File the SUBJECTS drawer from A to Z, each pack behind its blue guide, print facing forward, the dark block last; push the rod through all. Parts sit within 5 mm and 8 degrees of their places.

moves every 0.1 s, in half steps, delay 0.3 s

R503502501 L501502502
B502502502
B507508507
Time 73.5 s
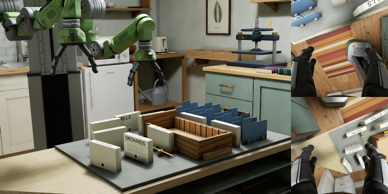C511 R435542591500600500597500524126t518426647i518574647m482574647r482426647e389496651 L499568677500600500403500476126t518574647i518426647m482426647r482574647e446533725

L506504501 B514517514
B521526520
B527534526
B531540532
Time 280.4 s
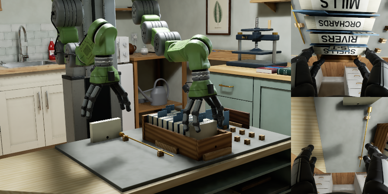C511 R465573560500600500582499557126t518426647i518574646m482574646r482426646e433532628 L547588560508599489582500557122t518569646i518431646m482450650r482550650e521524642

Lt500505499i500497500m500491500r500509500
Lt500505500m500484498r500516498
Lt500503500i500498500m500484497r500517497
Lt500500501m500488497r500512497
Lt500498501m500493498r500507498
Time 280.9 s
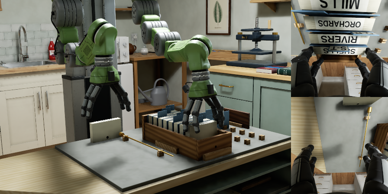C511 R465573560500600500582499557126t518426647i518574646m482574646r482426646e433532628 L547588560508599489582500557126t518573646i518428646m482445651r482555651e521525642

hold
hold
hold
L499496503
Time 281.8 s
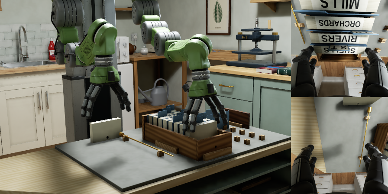C511 R465573560500600500582499557126t518426647i518574646m482574646r482426646e433532628 L547586560508599489582499557126t518574647i518426646m482427647r482573647e521524642

L502472515501490502500t500491500i500509500m500508499r500492499
L503490520501486502500t500488500i500512500m500512500r500489500
L504500526501482502500t500489500i500511500m500512500r500489500
L507500531503478501500t500492500i500511500m500512500r500489500
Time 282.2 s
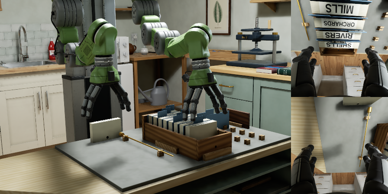C511 R465573560500600500582499557126t518426647i518574646m482574646r482426646e433532628 L547577561508599489581500559126t518574647i518426647m482427647r482573647e521523642

L510500539503472501500t500494500i500511500m500512500r500489500
L510500543501468502500t500495500i500511500m500512500r500489500
L509502549502466503500t500494500i500511500m500512500r500489500
L510502550502462503500t500493500i500512500m500512500r500489500
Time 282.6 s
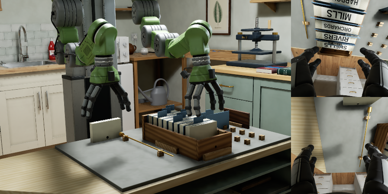C511 R465573560500600500582499557126t518426647i518574646m482574646r482426646e433532628 L548576566509599491572500569103t518560647i518441647m482442647r482559647e521526645

L511502552502460503500t500492500i500512500m500512500r500488500
L512502554502460503500t500492500i500512500m500512500r500488500
L513500555503458505500t500491500i500512500m500512500r500488500
L513500555503458505500t500491500i500512500m500512500r500488500
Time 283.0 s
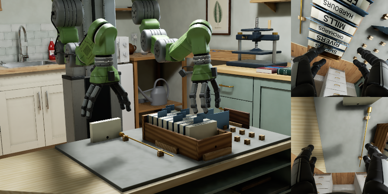C511 R465573560500600500582499557126t518426647i518574646m482574646r482426646e433532628 L551576576509599494552500585081t518552647i518455647m482457647r482546647e521533651

L512502554502458503500t500491500i500512500m500512500r500488500
L512502554502458503500t500488500i500512500m500512500r500487500
Re502500496 L513502555502458503500t500488500i500512500m500510500r500488500e504500533
L513502555502458503500t500487500i500506500m500505500r500494500
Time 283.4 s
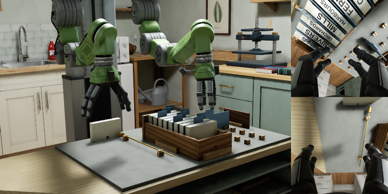C511 R465573560500600500582499557126t518426647i518574646m482574646r482426646e434532628 L554575588507600498519501598053t518540647i518471647m482472647r482530647e523538659

L510502555500460504500t500487500i500505500m500504500r500495500
L510502555500460504500t500498499i500504499m500504499r500496499
L513500551499462503500t500496498i500510497m500509497r500490497
L511502545499464503500t500495500i500501500m500501500r500499500
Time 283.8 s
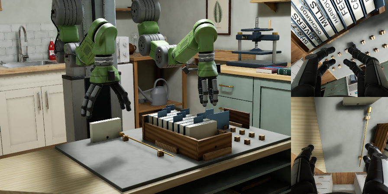C511 R465573560500600500582500557126t518426647i518574646m482574646r482426646e434532627 L556575599505600500491500600029t518526647i518482647m482483647r482518647e523539665

L509502541500468504500t500495499i500503499m500502499r500497499
L507502538499472503500t500494499i500506498m500506498r500494498
L506502532501478502500t500499500i500497501m500497501r500503501
L504502526501482502500t500500501
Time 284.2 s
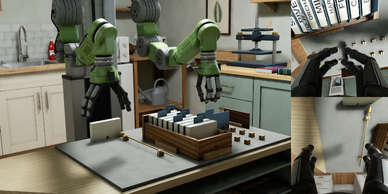C511 R465573560500600500582500557126t518426647i518574646m482574646r482426646e434532627 L559575610502600500461501592014t518518646i518488646m482488645r482512646e523542674

L504502518500486500500
L503504512500490500500
L501514509500494500500
L500526507
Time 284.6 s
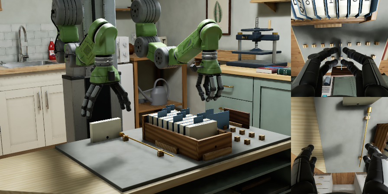C511 R465573560500600500582500557126t518426647i518574646m482574646r482426646e434532627 L560576617500600500446500584013t518516646i518486646m482486646r482514646e523542678

L500526504
L498520501
L498510501
hold
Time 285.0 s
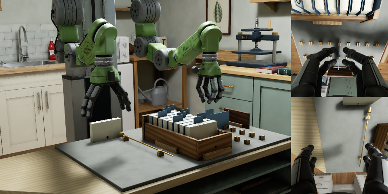C511 R465573560500600500582500557126t518426647i518574646m482574646r482426646e434532627 L560579618500600500443500582015t518516646i518485647m482485646r482515647e522545679

hold
hold
hold
hold
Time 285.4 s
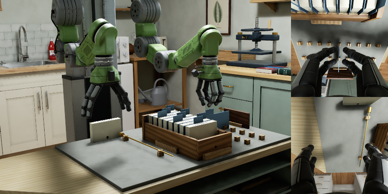C511 R465573560500600500582500557126t518426647i518574646m482574646r482426646e434532627 L560581618500600500443500582015t518516646i518485647m482485646r482515647e522546680

L500502500
hold
L498502501
hold
L498502501
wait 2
L500504500501498502500
L500514500
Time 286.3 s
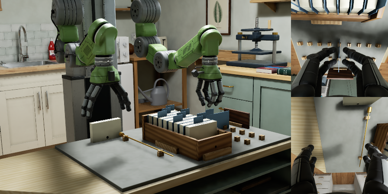C511 R465573560500600500582500557126t518426647i518574646m482574646r482426646e434532627 L560581618500600500443500582015t518516646i518485647m482485646r482515647e522546679

L500524500e503506498
L500530500e501506502
L498530501t500498500i500503500m500502500r500497500e498506504
L498522501t500495500i500505500m500505500r500495500e499504503
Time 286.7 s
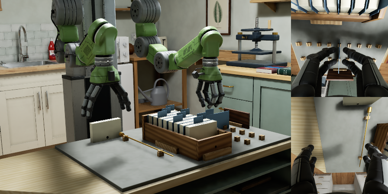C511 R465573560500600500582500557126t518426647i518574646m482574646r482426646e434532627 L560583617500600501442499582015t518516646i518485647m482485646r482515647e523547679

L499512503i500505500r500495500
Lt500495500i500505500m500505500r500494500
Lt500495500i500505500m500505500r500494500
Lt500495500i500505500m500505500r500494500
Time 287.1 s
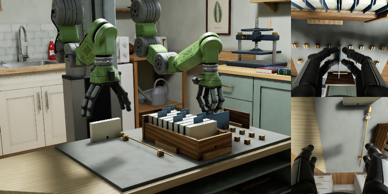C511 R465573560500600500582500557126t518426647i518574646m482574646r482426646e434532627 L560588617500600501442499582009t518512646i518488647m482488647r482512647e522548680

Lt500495500i500505500m500505500
Lt500498499i500505498m500504498r500495498
L498502501t500495497i500510495m500509495r500490495
Lt500492495i500514492m500514492r500486492
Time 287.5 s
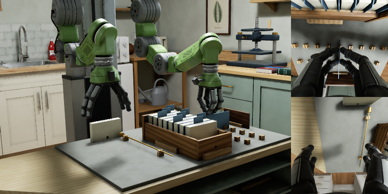C511 R465573560500600500582500557126t518426647i518574646m482574646r482426646e434532627 L560588617500600500442499582000t518507647i518492648m482492647r482507648e522548680

Li500513493m500513494
L501496502i500512494
L499488503
L498466501
L500444500
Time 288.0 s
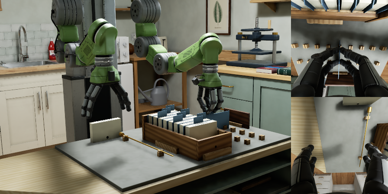C511 R465573560500600500582500557126t518426647i518574646m482574646r482426646e434532627 L560588617500600501442499582000t518507646i518494646m482493646r482506646e522548680

L502424496
L506414491
L515406479
L522408470
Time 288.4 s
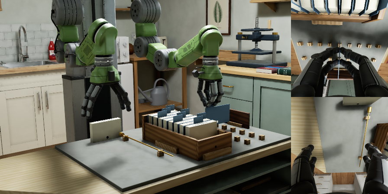C511 R465573560500600500582500557126t518426647i518574646m482574646r482426646e434532627 L561576617500600500442500582000t518507646i518494646m482493646r482506646e523541678

L522428470
L518456475
L510480486
L502494496
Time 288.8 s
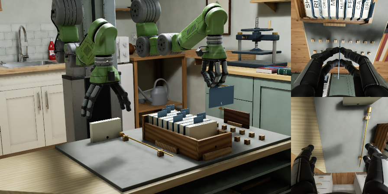C511 R465573560500600500582500557126t518426647i518574646m482574646r482426646e434532627 L564559612500600500442499582000t518507646i518494646m482493646r482506646e526527674

hold
hold
hold
hold
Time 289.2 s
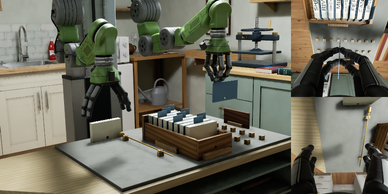C511 R465573560500600500582500557126t518426647i518574646m482574646r482426646e434532628 L566555609500600501442499582000t518507646i518494646m482493646r482506646e528520670

hold
B500493500
B500480501
B500466501
B499455501
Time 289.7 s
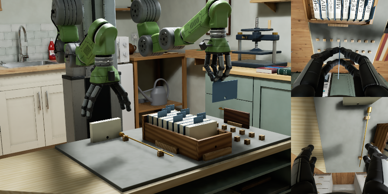C511 R465573560500600500582500557126t518426647i518574646m482574646r482426646e434532628 L566555609500600501442499582000t518507646i518494646m482493646r482506646e528521670

B499449500
B500447501
B500452501
B500460501
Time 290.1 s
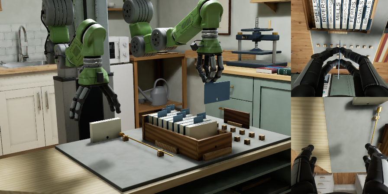C511 R451574550501600501582499557126t518426647i518574646m482574646r482426646e418532617 L551555599500600501442499582000t518507646i518494646m482493646r482506646e513521660

B500472501
B500485500
hold
hold
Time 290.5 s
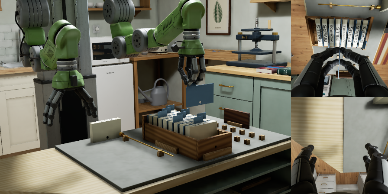C511 R437573540501600500582499558126t518426647i518574646m482574646r482426646e405532608 L537555589500600501442499581000t518507646i518494646m482493646r482506646e500521651

hold
hold
hold
hold
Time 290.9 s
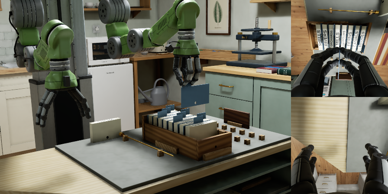C511 R435573539501600500582499557126t518426647i518574646m482574646r482426646e404532607 L535555588500600501442499581000t518507646i518494646m482493646r482506646e499521650

L497500502
hold
hold
L502502503
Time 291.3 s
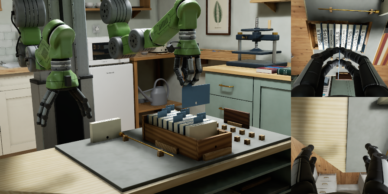C511 R435573539501600500582499557126t518426647i518574646m482574646r482426646e404532607 L535555588500600501442499581000t518507646i518494646m482493646r482506646e498521650

R502500508 L501500497
R504504514 L502500487498500501500
R510508531499500498500 L508500467497500502500e507484465
R521510553496500498500e492508510 L513500445496500505500e515476448
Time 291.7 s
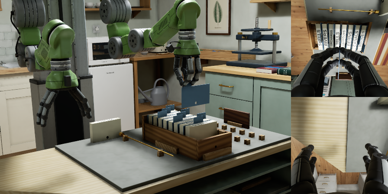C511 R435573539500600500582500557126t518426647i518574646m482574646r482426646e404532607 L535555588500600501442499581000t518507646i518494646m482493646r482506646e498521650

R533516581496500498500e493504516 L518500426494502506500e521466435
R544522602493500497500 L521500416494502506500
R547526619492500495500 L521498412491500505500
R550526627494500494500 L519500416491500505500
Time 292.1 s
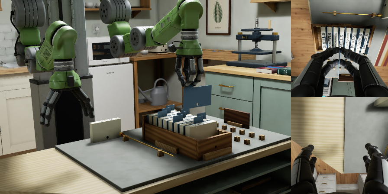C511 R437574545501600499582499557126t518426647i518574646m482574646r482426646e403534612 L536555580498600499442499581000t518507646i518494646m482493646r482506646e501518644

R553528627495500496500 L513514433
R552528626495500496500 L508530455494500501500
R549526618495500496500 L502546480494500501500
R546524608498500497500 L499550498r500488494
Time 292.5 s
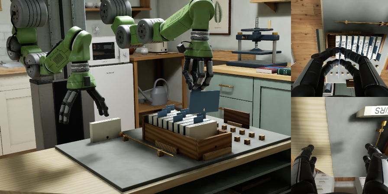C511 R447579568504600494582500557126t518426647i518574646m482574646r482426646e397541628 L541555561492600497443498582000t518507646i518494646m482493646r482506646e509510630

R537520587498500497500 L499540506
R527516563 L500524507
R518510536
R509506518502498499500
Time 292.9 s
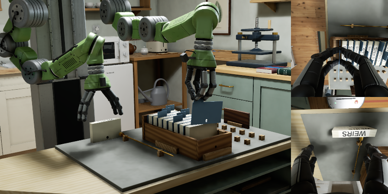C511 R457584593507599489582501557126t518426647i518574646m482574646r482426646e392548636 L541563555491599495443499582000t518507646i518494646m482493646r482506646e510510626

hold
hold
R502500503
hold
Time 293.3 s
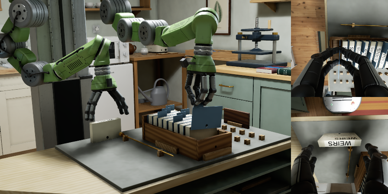C511 R461586602508599488582500557126t518426647i518574646m482574646r482426646e391550637 L541566555491599494443500582000t518507646i518494646m482493646r482506646e510513627

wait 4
L499500506
hold
hold
hold
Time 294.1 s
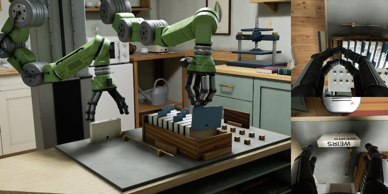C511 R461586602508599489582500558126t518426647i518574646m482574646r482426646e391550637 L541566555491599494443500582000t518507646i518494646m482493646r482506646e510513627

L497502507
L495502508
Re496516500 L494504509500498500500e489496493
L494506509
L495514508
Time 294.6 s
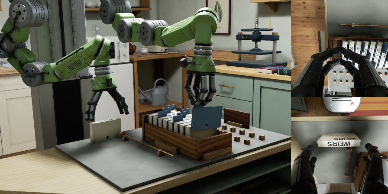C511 R461586602508599489582500558126t518426647i518574646m482574646r482426646e391550637 L541567555491599494443500582000t518507646i518494646m482493646r482506646e509514627

L499518506
L501516506
L501512506
L498512504501500494500
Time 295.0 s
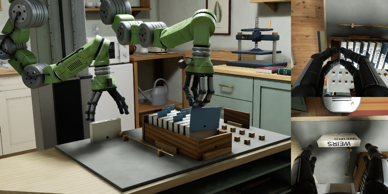C511 R461586602508599489582500558126t518426647i518574646m482574646r482426646e391552637 L540568556491599494442500582000t518507646i518494646m482493646r482506646e508515628

L493514500504500491500
L489514497507500489500
L489514497507500489500
L493510500505500492500
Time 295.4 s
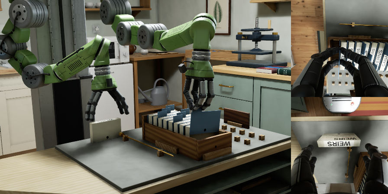C511 R462586602508599489582500558126t518426647i518574646m482574646r482426646e391552637 L540571556493600494442500582000t518507646i518494646m482493646r482506646e508517628

hold
L500500504
hold
hold
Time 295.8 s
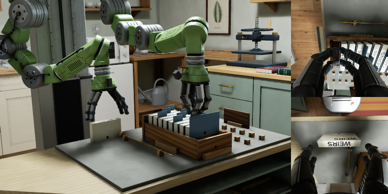C511 R461586602508599489582500558126t518426647i518574646m482574646r482426646e391552637 L538574555500600499442501582000t518507646i518494646m482493646r482506646e505517626

hold
R501502502 L499504506
R501504502 L499512506
R501512502498502501500 L500522504
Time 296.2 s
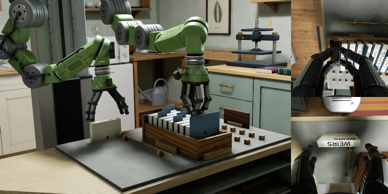C511 R461586602508599489582500558126t518426647i518574646m482574646r482426646e392552637 L538574555500600499442501582000t518507646i518494646m482493646r482506646e505517626

R501522502 L500530504
R501530502 L499534503
R501532502t500503500i500496501m500496501r500504501 L498532504t500494497i500509496m500510495r500491496
R502522503t500509500i500490501m500490501r500509501 L499520506t500498499i500503499m500503499r500497499
